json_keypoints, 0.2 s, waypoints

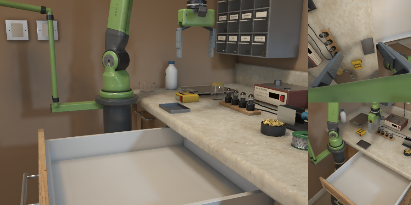R 248 207 1112, 0 0 -100, 0 -100 0, 104. Camera 1179 -273 1172, -92 33 -21, 34 94 0
{"arm": {"points": [248.1, 206.7, 1232.5, 248.4, 268.8, 1112.5, 248.4, 144.8, 1112.4]}}

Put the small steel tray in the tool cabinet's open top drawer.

{"arm": {"points": [215.1, 191.1, 1195.5, 215.2, 253.2, 1075.5, 215.2, 129.2, 1075.4]}}
